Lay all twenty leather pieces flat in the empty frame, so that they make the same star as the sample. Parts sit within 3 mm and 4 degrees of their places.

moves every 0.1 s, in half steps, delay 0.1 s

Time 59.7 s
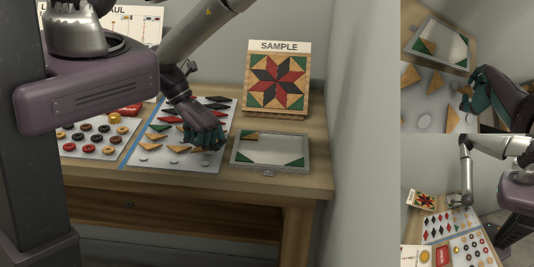C529 R504651506496600502589504454016t517524606i517568608m506543569r490541562l479540556e532536484

R579496502500418500500e507436455
R579496502500418500500e504438452
R578498500500418500500
R575502500501424501500
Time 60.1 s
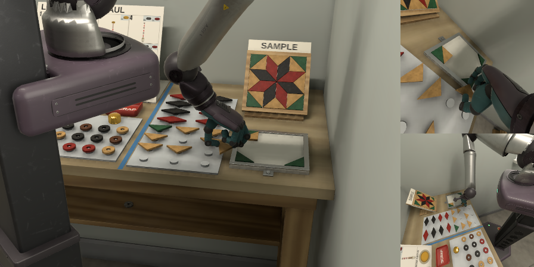C529 R517651507495600500600505501016t517524606i517568608m506543569r490541562l479540556e534525477

R566506500501430501500
R551510498501446501500
R537510498500462500500
R520508498501478499500
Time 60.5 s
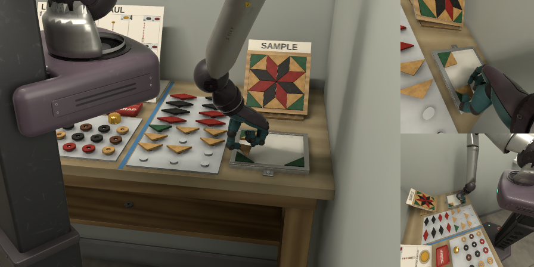C529 R529652507495600498591506542016t517524606i517568608m506543569r490541562l479540556e534518469

hold
hold
hold
hold
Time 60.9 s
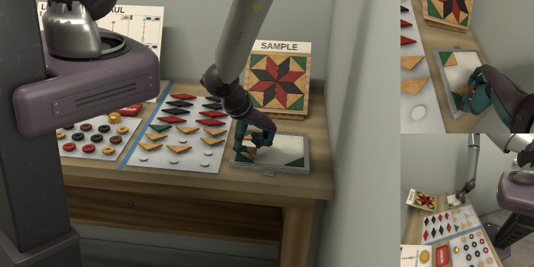C529 R532653507496600497586505551016t517524606i517568608m506543569r490541562l479540556e535519467

hold
hold
R497498500
hold
R499498501
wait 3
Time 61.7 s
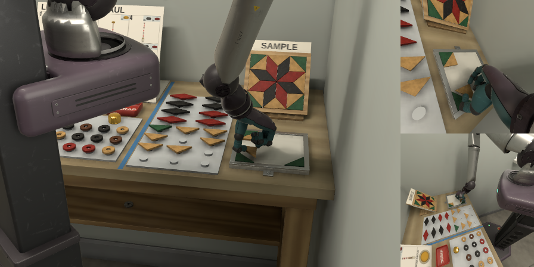C529 R531653507496600498586505550016t517524606i517568608m506543569r490541562l479540556e535519467

R499508499497502506500
R499514499494502508500
R499518499494502508500
R500514500497502506500
